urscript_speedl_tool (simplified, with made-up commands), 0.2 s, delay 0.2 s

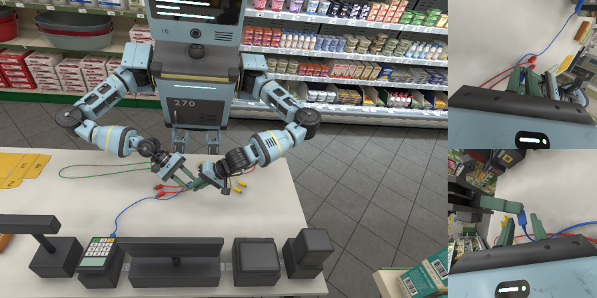R -63 733 577, 78 48 -39, -62 65 -44, 34. L -46 724 554, -71 71 -5, -70 -71 -4, 13. Base. Camera 1665, 6 68 73, 100 -9 0

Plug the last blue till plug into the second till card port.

right: speedl(in_tool([0.000, 0.000, 0.000, 0.00, 0.00, 0.00]), a=5)
right: rq_move(255)
left: speedl(in_tool([0.000, 0.000, 0.000, 0.00, 0.00, 0.00]), a=5)
left: rq_move(255)
set_base([0.000, 0.000, 0.00])
